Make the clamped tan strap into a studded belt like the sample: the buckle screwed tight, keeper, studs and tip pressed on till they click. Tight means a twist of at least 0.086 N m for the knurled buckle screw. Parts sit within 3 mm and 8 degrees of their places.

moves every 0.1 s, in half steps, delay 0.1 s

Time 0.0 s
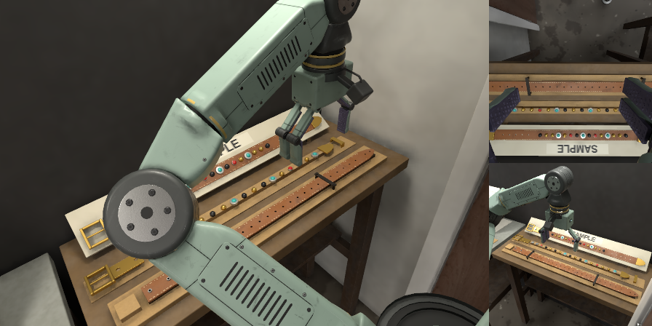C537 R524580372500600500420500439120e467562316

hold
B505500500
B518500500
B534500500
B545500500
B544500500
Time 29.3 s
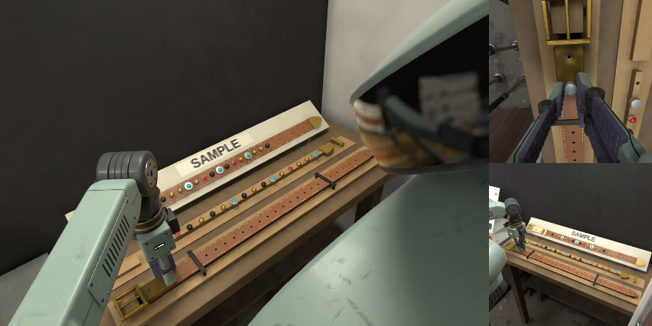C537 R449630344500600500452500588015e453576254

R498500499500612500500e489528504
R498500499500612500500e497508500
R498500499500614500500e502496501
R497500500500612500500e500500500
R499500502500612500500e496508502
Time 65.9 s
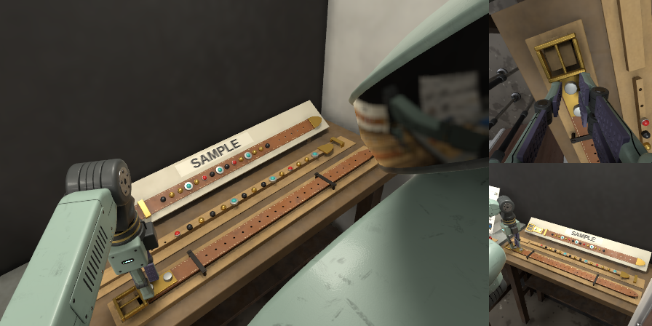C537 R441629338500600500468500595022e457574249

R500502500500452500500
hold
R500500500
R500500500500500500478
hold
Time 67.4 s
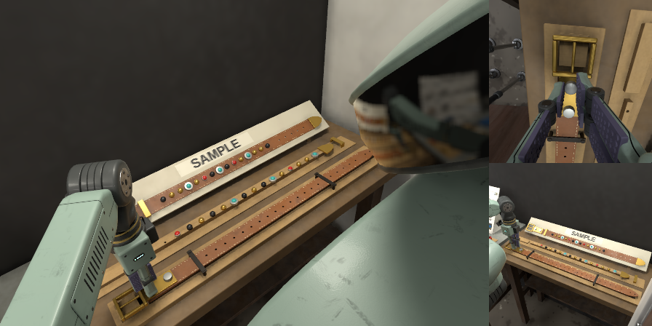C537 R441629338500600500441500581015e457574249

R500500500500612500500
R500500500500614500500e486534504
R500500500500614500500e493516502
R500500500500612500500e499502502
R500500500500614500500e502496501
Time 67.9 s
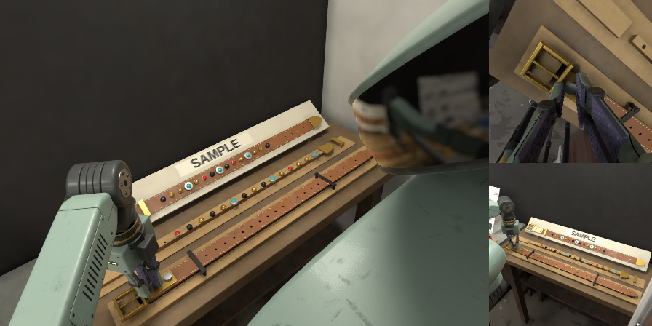C537 R441629338500600500527500596015e453583250

R500500500500616500500e497506503
R500500500500616500500e500500500
R500502500500614500500e497504503
R500502500500614500500e502496501
R500502500500614500500e499502502
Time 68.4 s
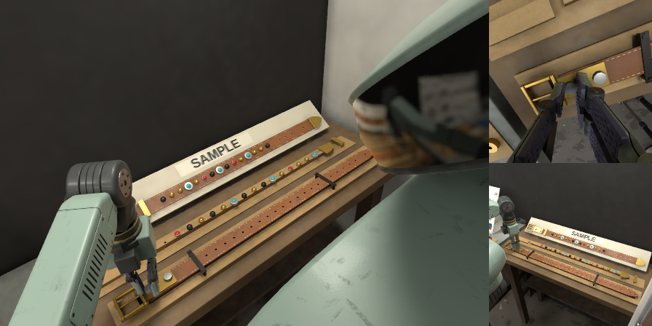C537 R441629338500600500598500518015e453584250

R500502500500614500500e503494500
R500502500500612500500e500500500
R500502500500612500500e499502502
R500502500500614500500e499502502
R500502500500614500500e496510502
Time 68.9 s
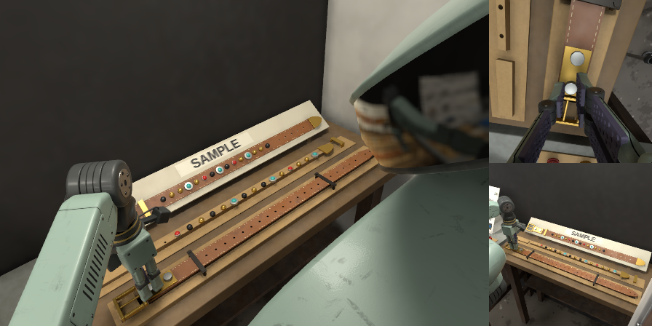C537 R441629338500600500575500433015e453583250

R500502500500612500500e500500500
R500502500500612500500e500502500
R500502500500614500500e504490498
R500502500500600500500
R500502500500580500500e496510502
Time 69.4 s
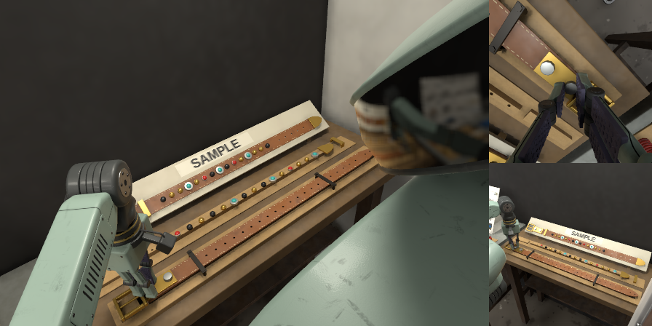C537 R441629338500600500473500404015e453583250

R500502500500564500500e500502500
R500502500500558500500e505488497
R500502500500544500500
R500504500500524500500
hold
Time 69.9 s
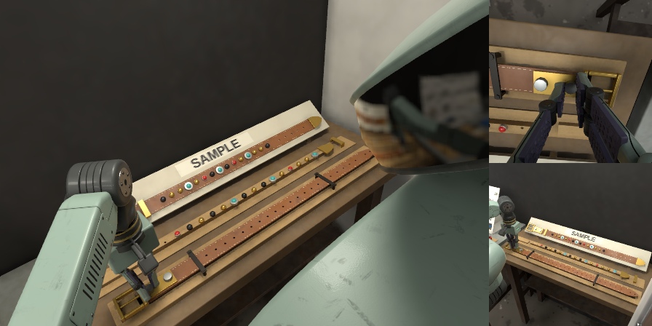C537 R441628338500600500425500433002e453583250

hold
hold
R500500500500500500500
hold
hold
hold
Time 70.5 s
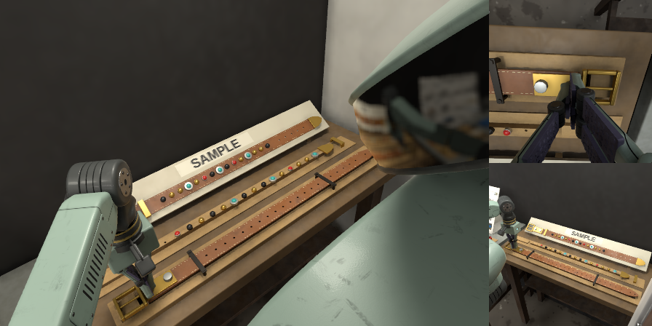C537 R441629338500600500423500436000e453583250

R500500500500500500522
hold
hold
hold
hold
hold
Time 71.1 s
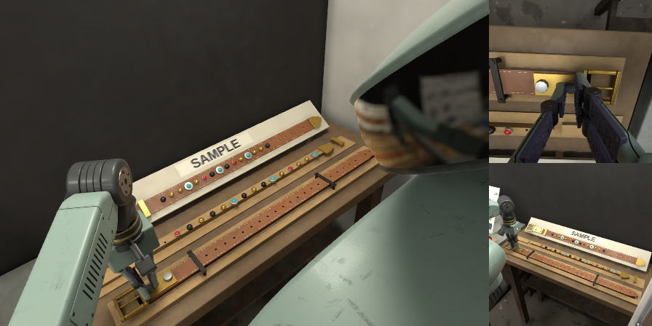C537 R441629338500600500423500436016e453583250

R500500500500490500500
R500500500500470500500
R500500500500454500500
R500500500500446500500
R500500500500444500500
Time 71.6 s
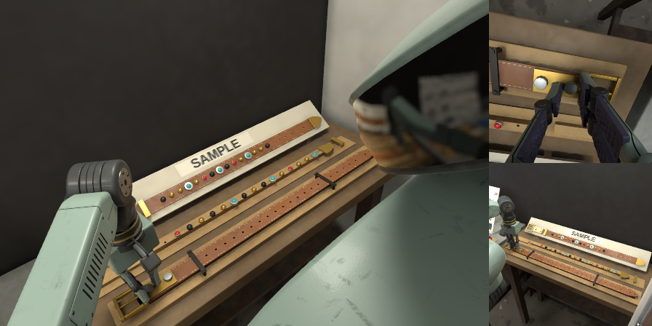C537 R441629338500600500436500423022e454582250

R500500500500444500500
R500500500500454500500
R500500500500472500500
hold
hold
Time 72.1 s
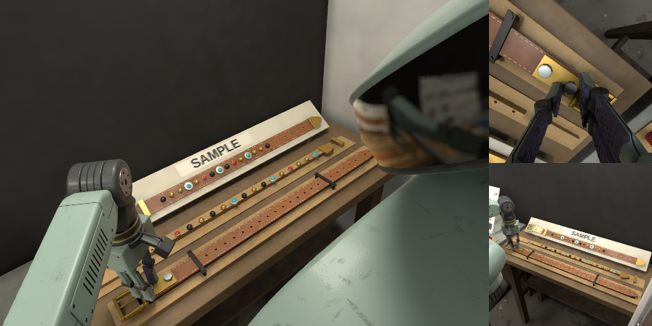C537 R441629338500600500472500404022e456577249

R500500500500502500478
hold
R500500500500500500500
hold
hold
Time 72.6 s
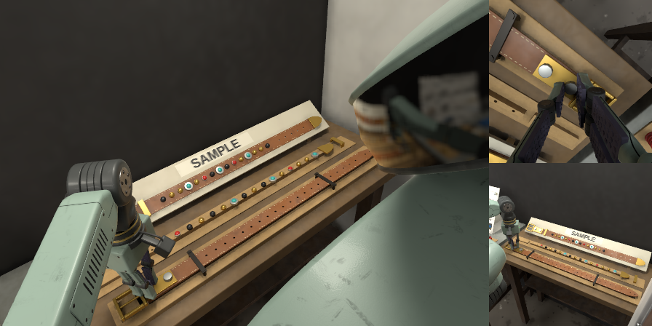C537 R441629338500600500472500404016e456577249

hold
hold
hold
R500502500500508500500
R500502500500530500500
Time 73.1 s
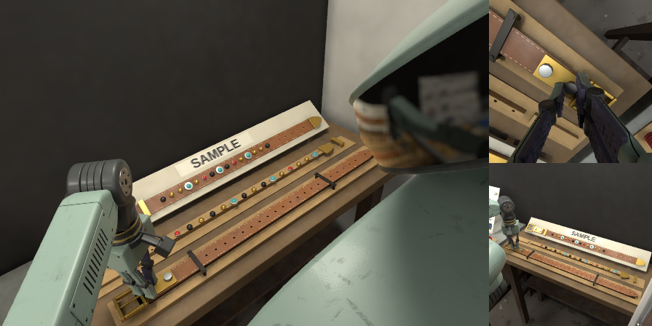C537 R441629338500600500473500404014e456577249

R500504500500548500500e494516500
R500504500500558500500
R500504500500558500500
R500506500500558500500
R500504500500548500500
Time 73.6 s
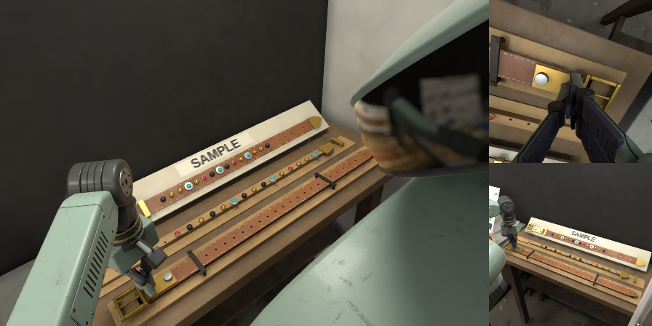C537 R441629338500600500439500421000e454581250

R501504498500528500500
hold
hold
R500504500
hold
R500500500
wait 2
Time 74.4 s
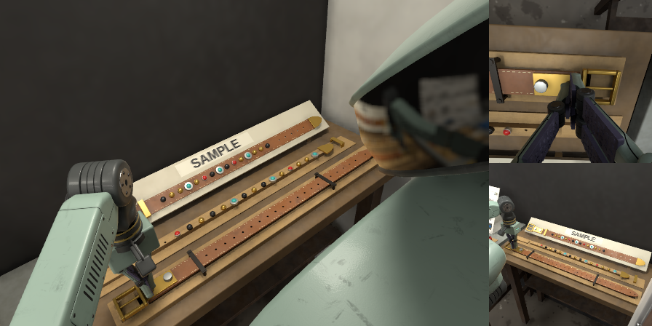C537 R441629338500600500423500436000e453584250

hold
hold
R500500500500500500522
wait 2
R500500500
hold
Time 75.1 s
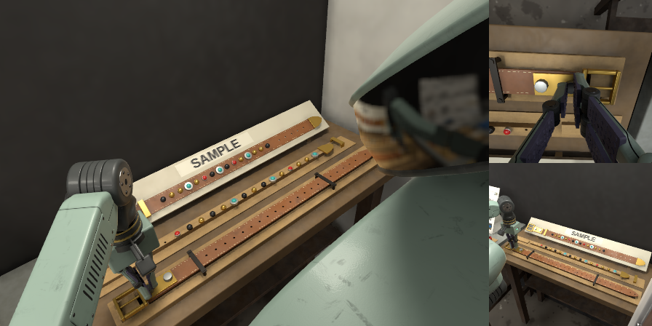C537 R441629338500600500423500436011e453584250

hold
R500500500500494500500
R500500500500458500500
R499500502500418500500
R499500502500398500500
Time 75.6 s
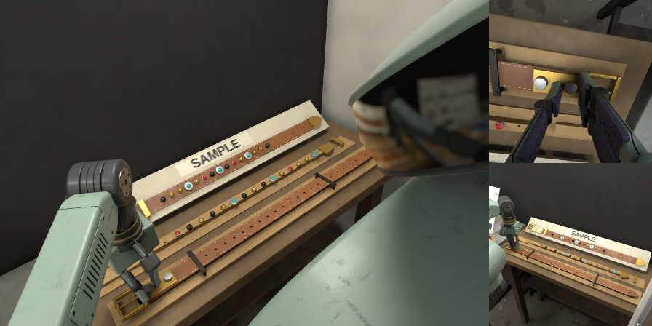C537 R441629338500600500437500422022e454583250

R500500500500392500500e521452497
R500500500500390500500e518460497
R500500500500392500500e507486498
R500500500503394500500e503498497
R500500500503394500500e500506497
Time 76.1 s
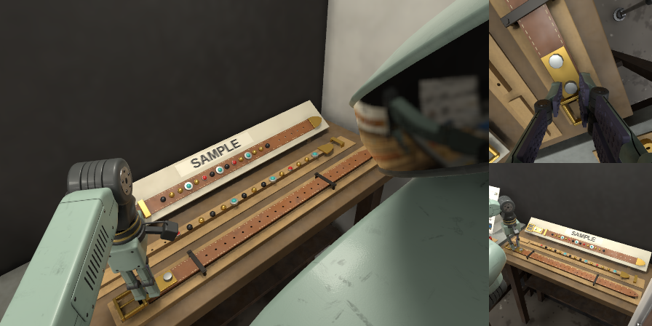C537 R441629338500600500518500402022e457574250

R500500500500392500500e500498500
R500500500500392500500e496506505
R498500499500392500500
R498500499500394500500e501500498
R498500499500392500500e503494500
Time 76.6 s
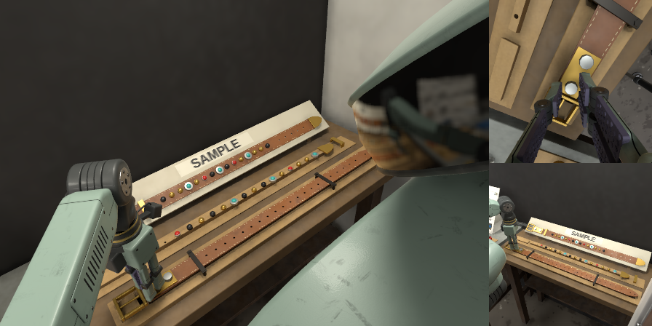C537 R441629338500600500594500466022e457574249

R502500501501392498500e496508502
R501500498500392500500e503496500
R500500500500392500500e497506500
R500500500500392500500e503494500
R500500500500400500500e496510499
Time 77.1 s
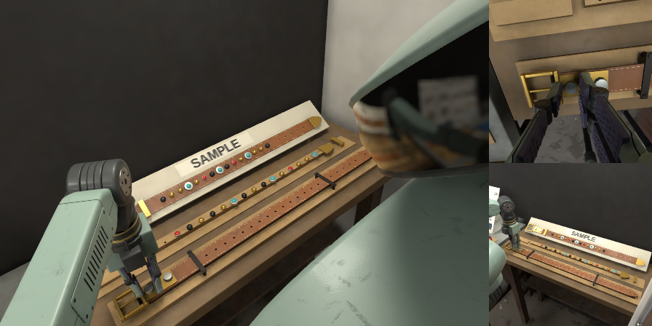C537 R441629338500600500587500550022e458574249

R501502498500436500500
R500504500500476500500e494514498
R500502500500496500500
hold
hold
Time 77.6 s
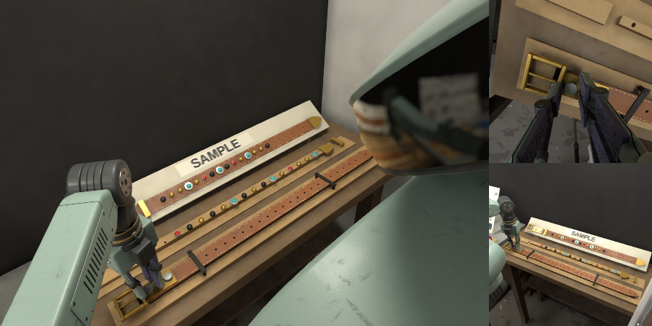C537 R441629338500600500554500584022e457575249

R500502500500500500478
hold
hold
hold
hold
hold
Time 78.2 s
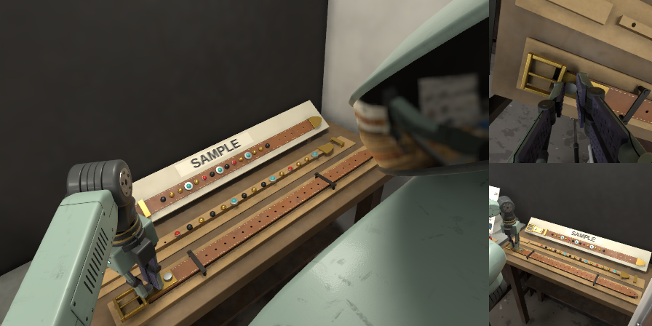C537 R441629338500600500554500584015e457575249

hold
hold
R500502500500504500500
R500502500500510500500
R500502500500516500500
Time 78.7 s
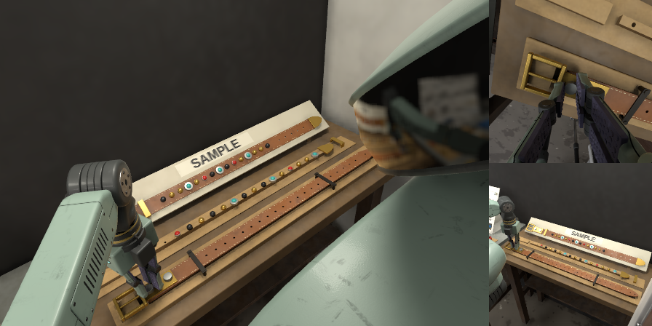C537 R441629338500600500554500584015e457575249

R500500500500498500500
hold
hold
hold
hold
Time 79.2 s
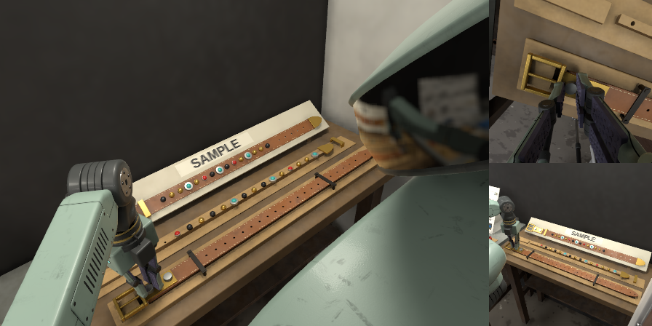C537 R441629338500600500555500583014e457575249

R500502500500504500500
R498508499498510499500
R499504502500514500500
R500504500500514500500
hold
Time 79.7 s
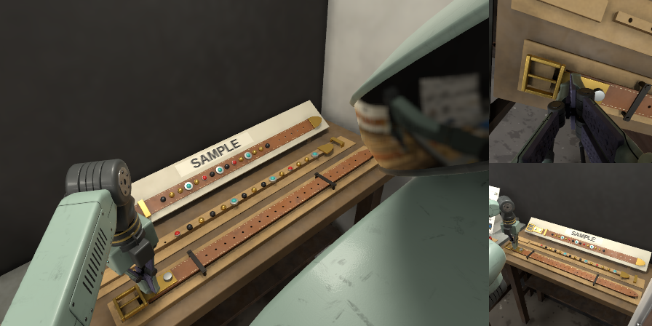C537 R441629338500600500559500581000e456576249

R500504500500504500500
hold
hold
R500502500500500500516
R500500500500508500500
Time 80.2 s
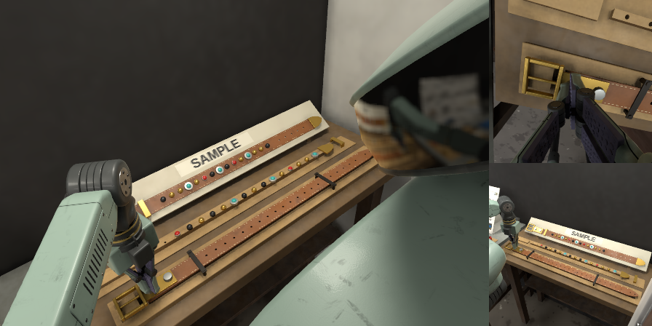C537 R441629338500600500563500578000e456577249

R500500500500544500500
R497502500500584500500
R499504502500606500500
R499500502500612500500e489524504
R500500500500612500500e496506505
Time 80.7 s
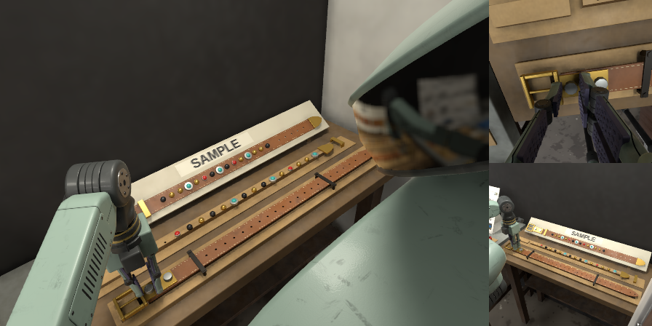C537 R441629338500600500588500548022e454583250

R502500501500612500500e502492501
R502500501500610500500e500496503
R500500500499606502500
R500500500493580505500
R502500501489548509500e498476514
